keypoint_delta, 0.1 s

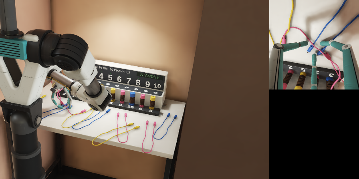R -334 846 1505, 19 97 17, -75 4 66, 44, tips 0 -29 199, 24 14 199, -25 15 200. Base. Camera 864, 3 43 90, 100 -8 0

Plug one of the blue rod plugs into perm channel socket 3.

R499487501505500495496500503t500499500i509504502m500500500
